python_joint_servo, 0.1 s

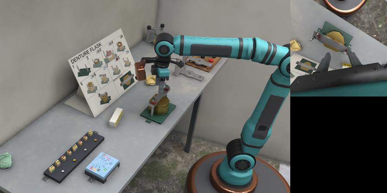R joints -42 -12 106 -1 86 -16, 411 314 164, 1 -1 -100, -85 53 -1, 53. Camera -508 1388 1142, 55 -59 -59, -69 -72 8
arm.servo_j([-0.735, -0.212, 1.851, -0.010, 1.503, -0.275])
arm.gripper.move(0.053)

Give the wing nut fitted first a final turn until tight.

arm.servo_j([-0.779, -0.193, 1.846, -0.002, 1.488, -0.777])
